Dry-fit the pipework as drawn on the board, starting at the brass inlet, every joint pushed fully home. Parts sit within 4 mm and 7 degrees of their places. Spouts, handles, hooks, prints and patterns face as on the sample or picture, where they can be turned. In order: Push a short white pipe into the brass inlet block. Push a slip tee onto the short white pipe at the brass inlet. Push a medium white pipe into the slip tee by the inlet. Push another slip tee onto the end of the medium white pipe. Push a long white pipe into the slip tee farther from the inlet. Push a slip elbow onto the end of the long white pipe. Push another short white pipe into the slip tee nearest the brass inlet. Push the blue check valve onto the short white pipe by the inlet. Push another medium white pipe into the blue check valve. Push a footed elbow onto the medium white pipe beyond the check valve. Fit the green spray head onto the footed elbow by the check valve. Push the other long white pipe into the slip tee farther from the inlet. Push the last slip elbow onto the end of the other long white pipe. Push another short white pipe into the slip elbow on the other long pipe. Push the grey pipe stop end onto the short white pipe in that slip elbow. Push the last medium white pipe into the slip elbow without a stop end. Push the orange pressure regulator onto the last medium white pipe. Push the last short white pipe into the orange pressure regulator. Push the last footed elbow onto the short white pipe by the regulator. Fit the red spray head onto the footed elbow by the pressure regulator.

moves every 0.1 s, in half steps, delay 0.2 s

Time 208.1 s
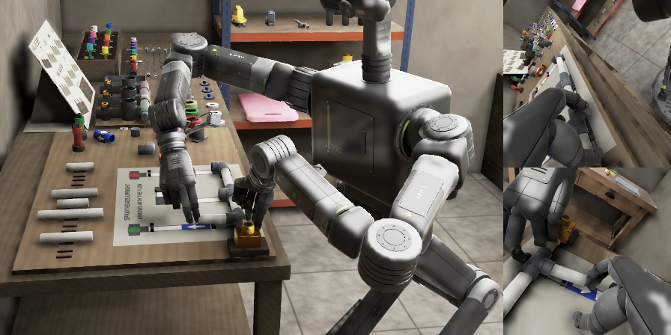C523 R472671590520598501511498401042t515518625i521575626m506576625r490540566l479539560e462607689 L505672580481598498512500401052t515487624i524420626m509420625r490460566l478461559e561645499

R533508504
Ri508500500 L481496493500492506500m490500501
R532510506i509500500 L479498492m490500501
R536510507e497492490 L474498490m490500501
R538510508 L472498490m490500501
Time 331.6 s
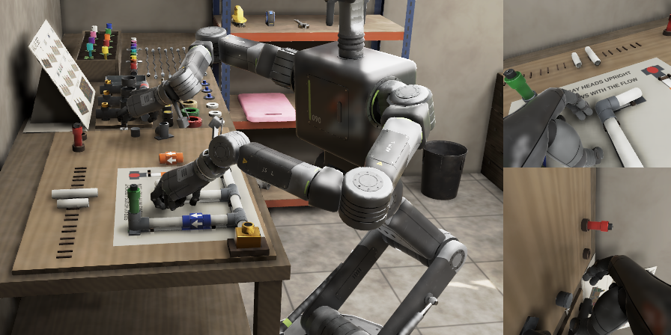C523 R422663721472563572407500464061t515509624i523584626m507585625r490540566l479540560e474617770 L462672605493589546599500515052t515487624i524420626m507420626r490460566l478461559e558642548

R499510508
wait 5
R503496499
hold
hold
hold
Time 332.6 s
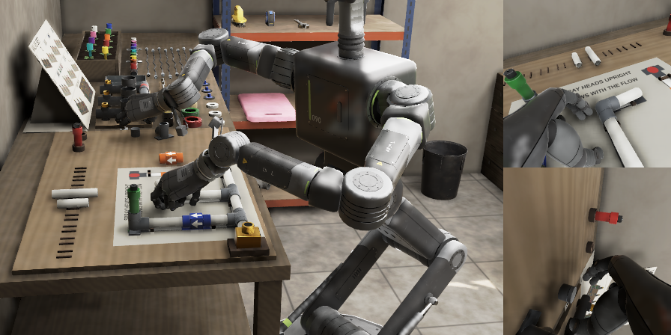C523 R420666726470557576407500463061t515509624i523584626m507585625r490540566l479540560e476619772 L462673605493589546599500515052t515487624i524420626m507420626r490460566l478461559e558642548

R501504498t500507500i500495500m500494500
R500514500t500512500i500490500m500489500
R502524501t500513500i500488500m500488500
R502526501t500511500i500488500m500488500
R503522499499498502500t500510500i500488500m500489500
R503514499t500505500i500494500m500495500
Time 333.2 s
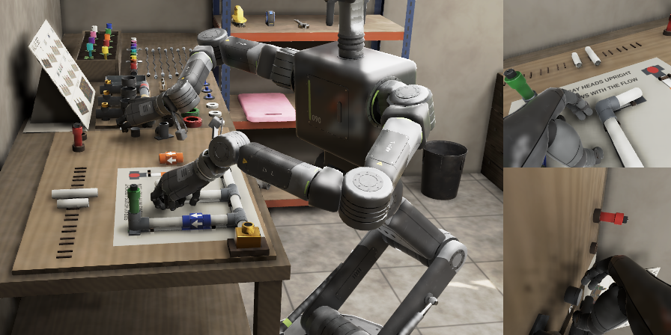C523 R419670726470557576407500463038t515520625i523574626m507574625r490540566l479540560e476619771 L462673605493589546599500515052t515487624i524420626m507420626r490460566l478461559e558642548

Rt500503500i500496500m500496500
Rt501507498i500495499m500496499
Rt503524492i499487496m499489495r500500498l500500498
Rt505537484i498480493m499483492r500500497
Rt504533486i498482493m499484493l500500497
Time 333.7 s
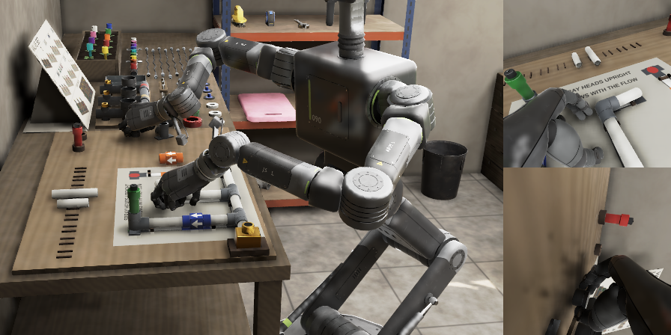C523 R419673726469557576407499463024t515527624i523565626m507566625r490540566l479540559e475619771 L462672605493589546599500515052t515487624i524420626m507420626r490460566l478461559e558642548

Rt504531487i497482493r500500497
Rt504528489i497483494m499486494r500500497l501500498
Rt504524492i498486496m499488496l501501498
R502492501t503520494i499488497m499490497r500500497l500501498
R503482499t503518495i499489497m500491497l500500498
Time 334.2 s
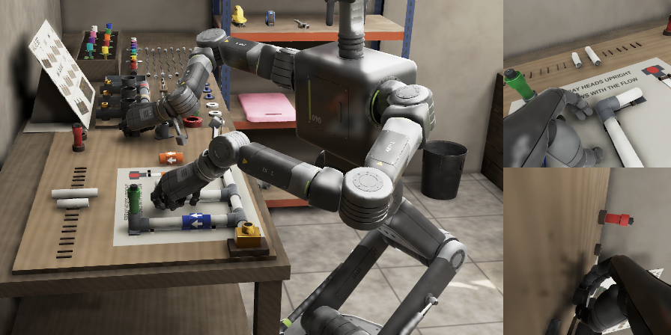C523 R419673726469557576407499463021t514529624i523565625m506565625r491540561l479540556e475619771 L462673605493589546599500515052t515487624i524420626m507420626r490460566l478461559e558642548

R505464493496502499500t502514496i499491497m500493497r499501497l500500498
R509448482491502497500t502510497i499493498m500495498l500500498
R515448461481504493500t501508498i499495499m500497499l500501498
R520458441472504490500t501510498i499494499r500501499
R522472429464506487500t501516496i499491498m500494498r500502499l500501499
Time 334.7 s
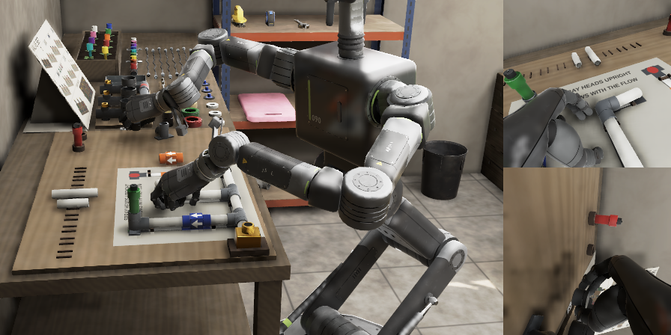C523 R420666723471561573407500464022t515527624i524564625m506564625r490541557l479541553e476619772 L462672605493589546599500515052t515487624i524420626m507420626r490460566l478461559e558642548

R525480426461506485500t502520494i498489497m499492497
R525488426461506485500t502518495i498490497
R525492426460506487500t502516496i498491497m500493498
R526494424460506487500t502514496m500494498
R525494426460506487500t502513497i499492498m500495498
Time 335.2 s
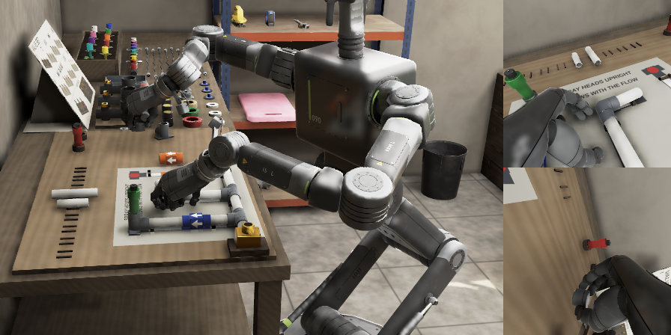C523 R426661704483585551405500468022t515528624i523564626m506564625r490542556l478542551e471615766 L462673605493589546599500515052t515487624i524420626m507420626r490460566l478461559e558642548

R525494426460506487500
R525494426459506489500t502513497i499493498
R526496424459506489500t501512497e487490484
R526496424459506489500m500496499e488490485
R525496426459506489500
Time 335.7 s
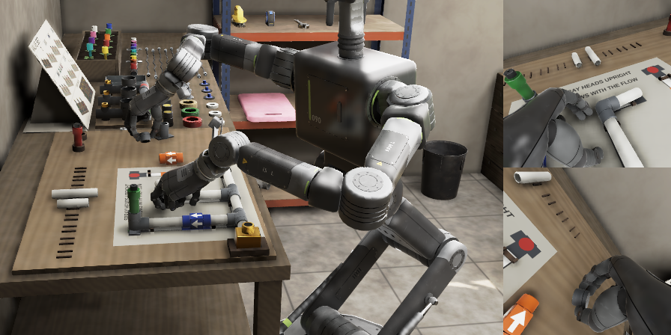C523 R433661684495598518403500474022t515527624i523564626m506564625r490542556l478542551e466613761 L462673605493589546599500515052t515487624i524420626m507420626r490460566l478461559e558642548

R527498427459504489500
R527498427459506491500
R527500429460506492500
R527500427460506492500
R525502426458506493500
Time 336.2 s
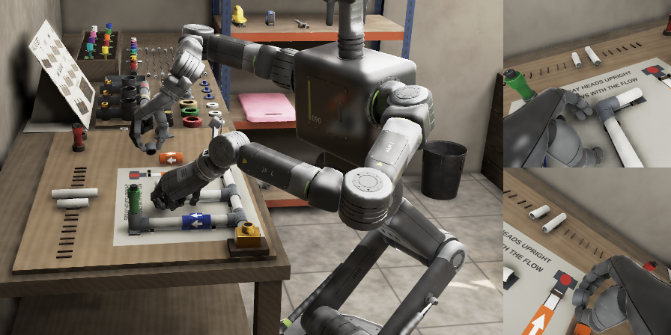C523 R439661663504598482402500479022t514527624i523564626m506565625r490542556l478542551e464612757 L462672605493589546599500515052t515487624i524420626m507420626r490460566l478461559e558642548

R527508429460506494500m500495498r500501499e485512477
R524516434462504494500e486514475 L502498501
R519528449470504495500
R513534464480504497500t502512497
R509530482490502498500
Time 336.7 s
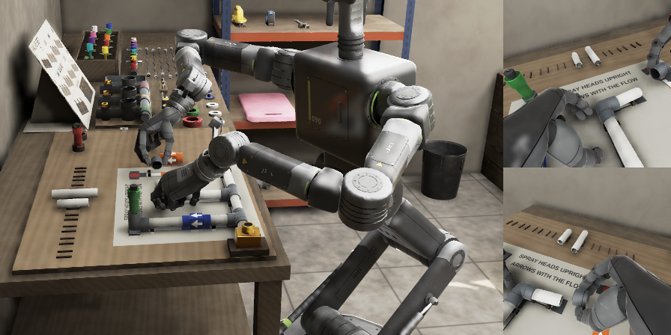C523 R445664643508586449401500484022t514527624i523564626m506564625r490543556l478542551e460615751 L462673605493589546599500515052t515487624i524420626m507420626r490460566l478461559e558642548

R505520493
hold
R502500501
hold
hold
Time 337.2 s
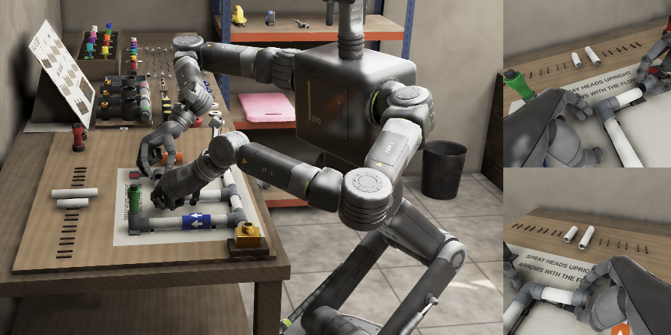C523 R446670640509582443401500485022t515527624i523564626m506564625r490543556l478542551e458620748 L462672605493589546599500515052t515487624i524420626m507420626r490460566l478461559e558642548

R502506501496500500500
R502512501492502499500 L501498503
R502514501490502498500 L502496505
R503510499492502499500 L502496507
R503506499494500500500 L502496507
R503502499 L502498507
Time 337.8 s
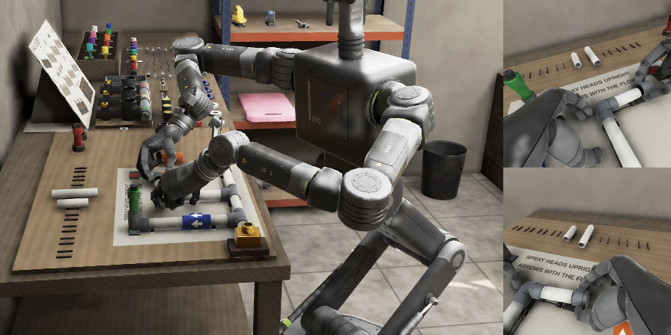C523 R446672640509579439401500486022t515527624i523564626m506564625r490543556l478542551e459622750 L462672606493589546599500515052t515487624i524420626m507420626r490460566l478461559e558642548

R503500497 L502498505502500501500
R505500493 L503498503
R506500489t501513497 L502498505i500500499
R508498490t501514496 L502498507
R508498490t502515496i499492497m500495498 L502498511
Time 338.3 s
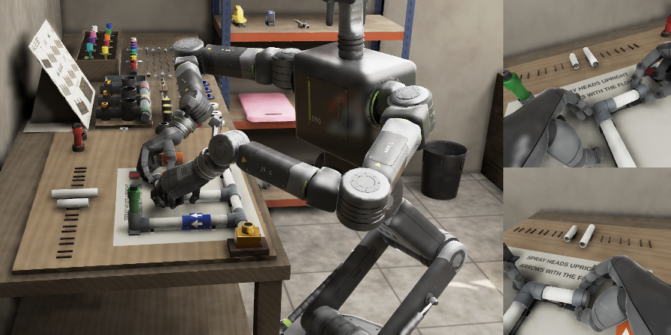C523 R446673639508577437401500486022t515527624i523564626m506564625r490543556l478542551e459623750 L462672607493588547599500515052t515487624i524420626m507420626r490460566l478461559e557643549

R511498489t503516496i499491497 L502498511
R508498490t505517495i499491497m499492497 L502498511
R507498492t506522494i499489497m499490497
R505498498498500499500t506524492i499488496m499489496 L504498506i503500501
R506498502t506525492i499487496 L504498500
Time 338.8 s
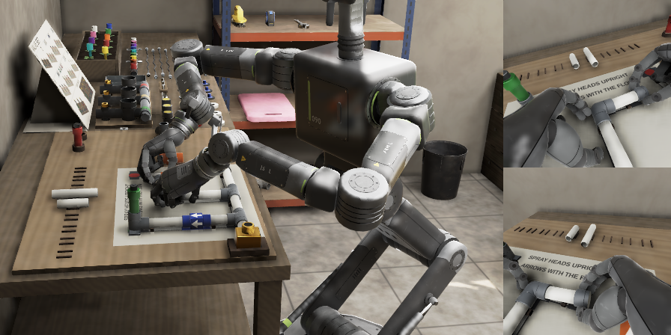C523 R447673638508578438401500486022t512528624i523564625m506565625r490543556l478542551e458623748 L461672608492588546599500516052t515487624i522420625m507420626r490460566l478461559e557643549

Rt506523492 L503496497i503501501
Rt506522493i498488496 L503496499
Rt506520494m500490497
Rt505519495i498489497m500491497
Rt504514497i499492498m500494498 L504498501500500500500
Rt501505499i500497499m499498499
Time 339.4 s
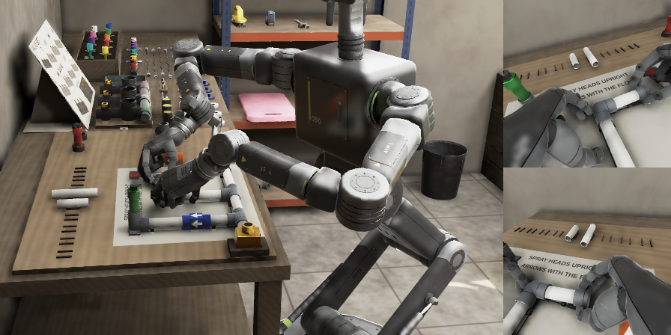C523 R447673638508577437401500486021t514528624i524564625m506564625r490543556l478542551e458623749 L461672607493588546599500515052t515487624i524419626m507420626r490460566l478461559e557643549

Rt500500499i500501500m499500500
Rt500499500m500501500 Li501502499
R503500499t500499500i500502500m500502500
Rt501498500i500503500m500503500 Li500502499
Rt501495500i500506500m500507501r500499501l500499501 Li500502500
Rt502493500i500508500m500511501r500499502l500500503
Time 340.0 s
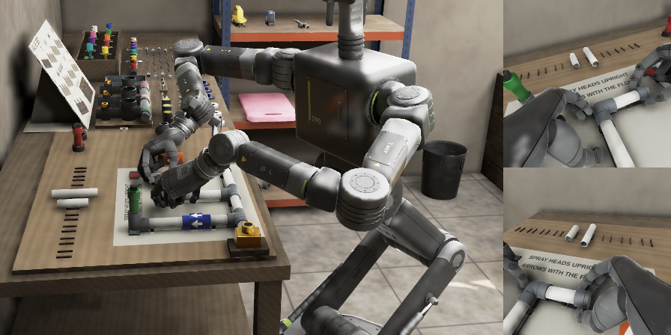C523 R447673638509577437401500486026t513525624i524566625m506566624r490543556l478542551e458623749 L462672608493588546599500516052t515487624i525419625m507420626r490460566l478461559e557643549

Rt501495500i500506500m500512501r500498506l501498505
Rt501498500m500510501r500499504l500499503
Rm500507501r500499507l501498504 L502498501i499503500
Rr500499505l501499504
R502498501l501499503
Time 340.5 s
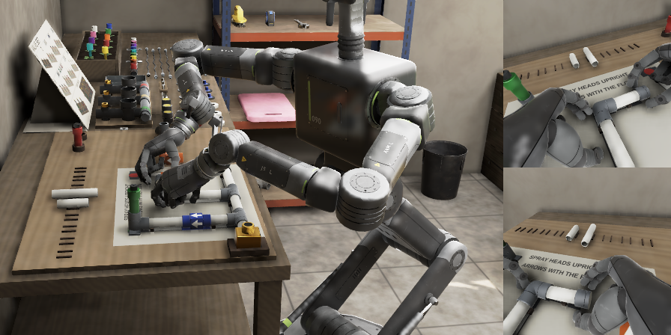C523 R447673638509577437401500486041t514519624i524574625m507576625r490541561l478540556e458623749 L462672608493588546599500516052t515487624i525419625m507420626r490460566l478461559e557643549

R502498501502502501500l500500502
R501496503506506500500m499502501r500500501
R500492504513512500500m499501501
R502490507521518501500m499499501
R503492510529526502500m500497500e475476442
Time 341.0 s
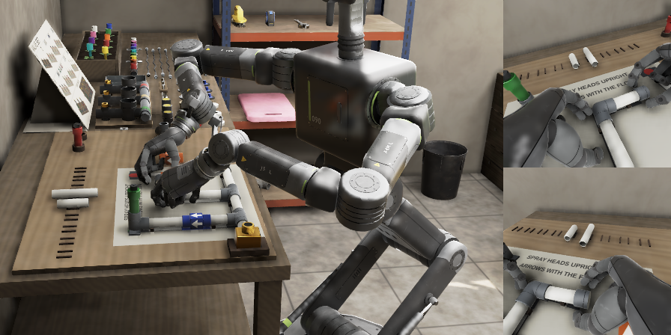C523 R447673638507579439401500489043t515519624i524574625m506579625r490540566l478539560e458623748 L462672608493588546599500516052t515487624i524420625m507420626r490460566l478461559e557643549

R505494510534532500500m500496499e471470423
R504494512537534499500
R501496513537534497500m500498500
R500494511532530495500
R501496509526524495500
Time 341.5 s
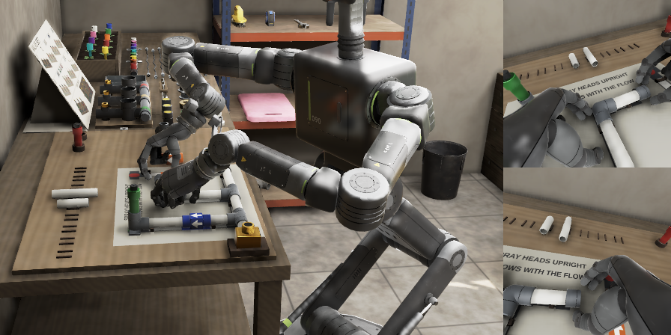C523 R447672642494593462401500514041t515519624i524574625m506575625r490540566l478539560e452617733 L462672608493588546599500516052t515487624i524420625m507420626r490460566l478461559e557643549

R502498507518516496500
R503498503511508498500
hold
hold
hold
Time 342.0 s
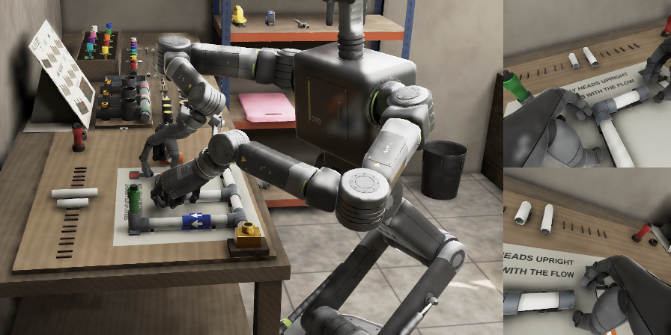C523 R447672645493598480404500530040t515519624i524574625m506575626r490540566l478539560e450615721 L462672608493588546599500515052t515487624i524420625m507420626r490460566l478461559e557643549

hold
Rt500502500i500497500m500497500
Rt500504500i500495500m500495500
Rt500504500i500495500m500494500
Rt500504500i500495500m501494500
Rt500504500i500495500m501494500
Ri500495500m500494500
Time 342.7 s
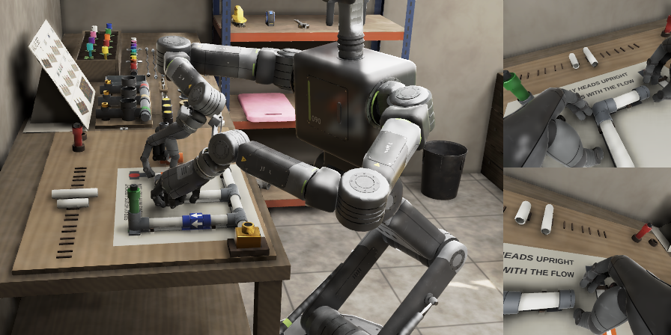C523 R447672645493598480404500529032t515523624i524570625m506569626r490540566l478539560e450614720 L462672608493588546599500516052t515487624i524420625m507420626r490460566l478461559e557643549

Rt500504500i500494500m500494500
Rt500504500i500494500m500494500
Rt500504500i500494500m500494500 Li499503500
Rt500504500i500494500m500495500
Rt500504500
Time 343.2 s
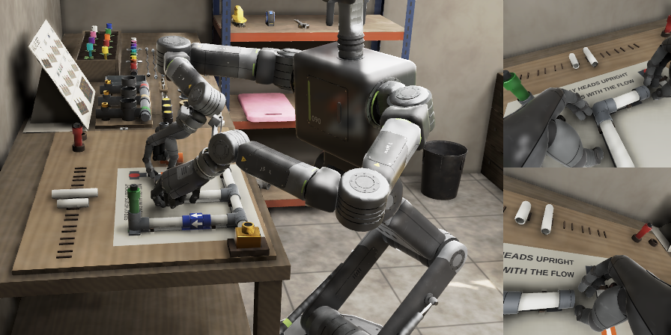C523 R447672645493598480404500529017t515528624i524561626m507560626r490540566l478539560e450614720 L462672608493588546599500515052t515487624i524420625m507420626r490460566l478461559e557643549

Rt500504500 Li500503500
Rt500505500
Rt500505500
Rt500501500i499499500
Rt501507498i499496499m500496498r500500499l500500499
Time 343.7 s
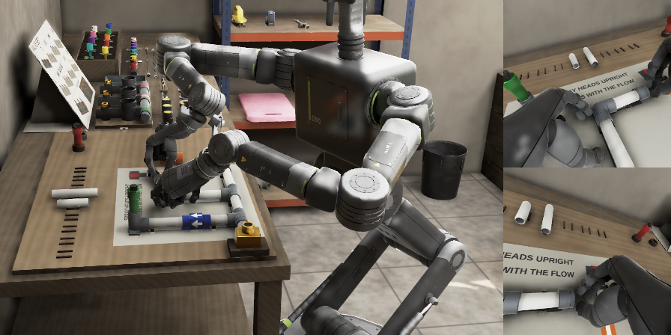C523 R447672645493598480404500529007t515534624i524556626m506556626r490540566l478539560e450614720 L462672608493588546599500515052t515487624i523420626m507420626r490460566l478461559e557643549

Rt500502500i500500499m500500499r499500500l501500500 Li500503499
Ri500501500
Rm500502501r500500501
hold
Li500503500
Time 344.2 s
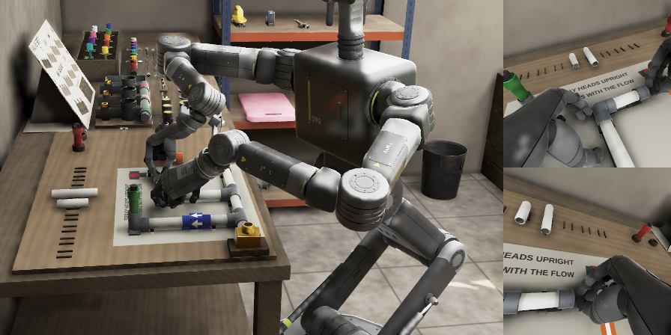C523 R447672645493598480404500529003t515538624i523556625m507556625r490540566l479539560e450614720 L462672608493588546599500516052t515487624i524420625m507420626r490460566l478461559e557643549

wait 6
R503498493500502500500
R505498487 L502498505
R504498484 L503498510
R502498488 L501498513
R502498490 L503498516
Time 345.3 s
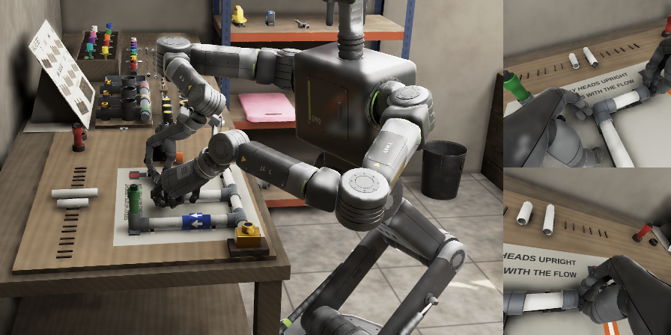C523 R447672643493598480405500530003t515538624i523556625m507556625r490540566l479539560e449615719 L461672608493588546599500516052t515487624i523420625m507420626r490460566l478461559e557643549

R502498488 L502498518
R503498486t504498501 L501500520i503502501
R503498486t505497501i501499500 L501500522i503502501e490496505
R504498484t506496502 L502500524
R505500481t507496502 L501500526
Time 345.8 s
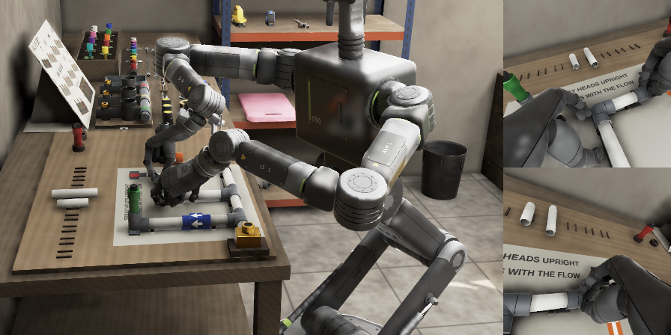C523 R447672641493598481405499531001t511540623i523557626m507556625r490540566l479539560e449615716 L461672609492589546598500518051t515487624i521421625m507420626r490460566l478461559e556643550

R506500479t508495502i500498499 L501500526i505501500
R507500475t509494502i500497499 Li507501500
R508500473t510493502 L499500525
R508500473t511492502i500496499 Li508501501
R507502475t512491502 L501500532
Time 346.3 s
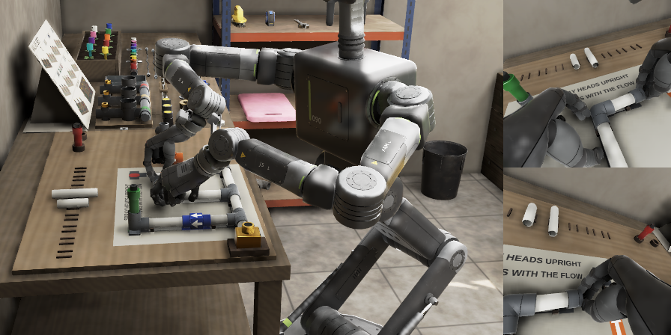C523 R447672639493598482405499531000t510542623i524558626m507556625r490540566l479539560e449615714 L461672609491589545598500519051t515487624i520421625m506420626r490460566l478461559e555642550

R507502477t513491502i500495498 L502502535i508503500
R506502479t514491502 Li507504500
Rt515490503 L505504534
R508502479t517490503 Li508504500
R509502482t512493502i500497499m500499499 Li508506500
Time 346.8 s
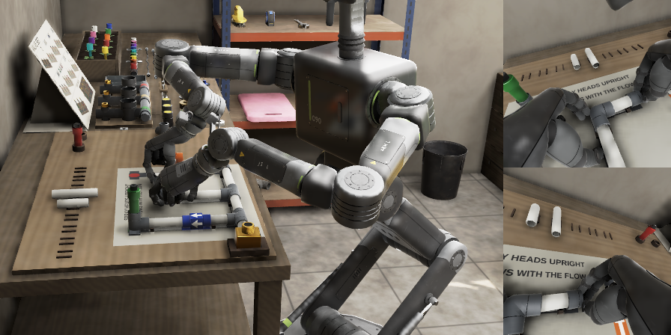C523 R447672638493598482405499532001t510540623i524557625m507556625r490540566l479539560e449615712 L460672610490589544598500520053t515487624i521418625m506420626r490460566l478461559e555642550

R508502495t507503499i499496498m499496498r500500498l500500499e500496500 L509502516t501500500i508507500
R508500507t506510497i499493498m499493497r500500497l500500497e500494511 L512502502i509508500
R506500524498498499500t506515494i498490496m499492496 L512500490i508510500
R503498533t505519491i498488495m500491495r500500497l501500497 L513498483
R501496532t503514494i498492497m500492496r500500497l501501497 L510498485i501513500
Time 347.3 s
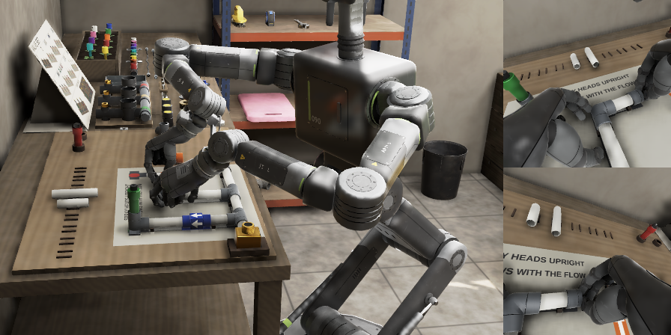C523 R447673639493598480405500531000t513544622i523555625m506553624r490540564l479539558e449614713 L461673608491588546598500518054t515487624i528415625m507420626r490460566l478461559e556642550

R501494522t500492504i501503502m500504502r500500502l500500502 L506496489i499508499
Rr500501503l500500503 Li497500500
Rl500500503 Li495494500
Rt500496501i500501500r500500502l500500502
Li496496500
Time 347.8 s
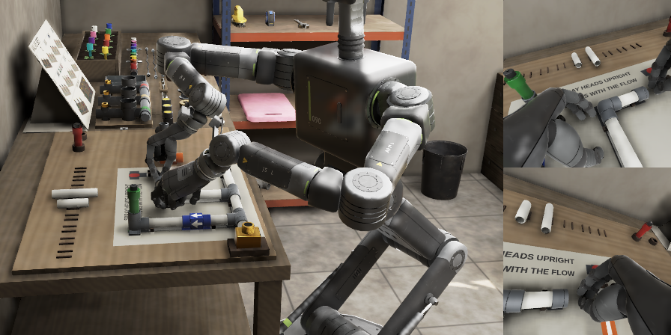C523 R447672644494598480405500530000t515540624i524555625m506555625r490541565l479539558e449615720 L462672606493588546599500516049t515487624i529426625m507420626r490460566l478461559e558642548

L502498501
hold
R501498503
Li500499500
hold
hold
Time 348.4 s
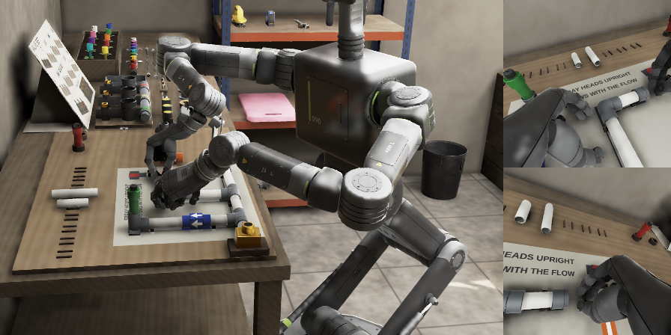C523 R447672645494598480405500530003t515538625i524556625m506556625r490540566l479539560e449615720 L462672606493588546599500515051t515487624i524421625m507420626r490460566l478461559e558642548

R505498487
R508498473
R508498473
R504498484
R503498493
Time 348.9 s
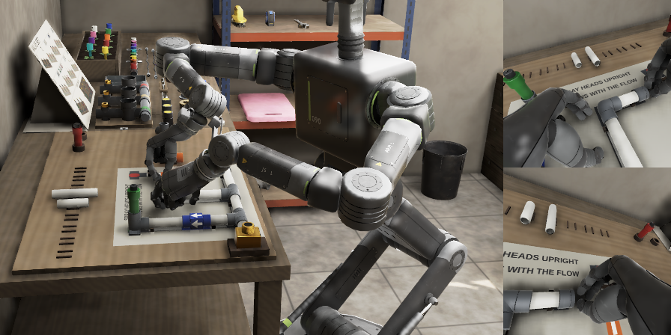C523 R448672641494598480405500530003t515538625i524556625m506556625r490540566l479539560e449615717 L462672606493588546599500515052t515487624i524420625m507420626r490460566l478461559e558642548

hold
R503498497
R503498499
R502498507t502499500
R501498513
R500498511t501500500
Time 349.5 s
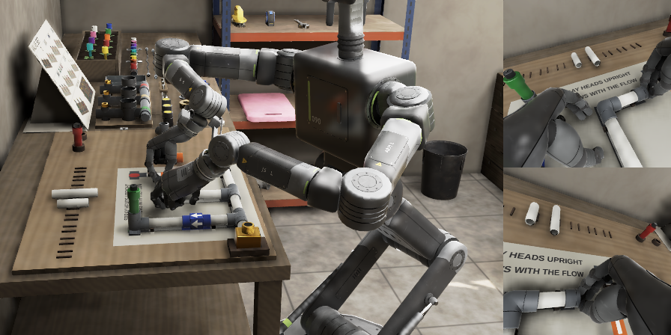C523 R448672640494598480405500530003t514538624i524556625m506556625r490540566l479539560e449615714 L462672606493588546599500515052t515487624i524420625m507420626r490460566l478461559e558642548

hold
R501498503t499500500
hold
R502498501
R502498494
R502498488
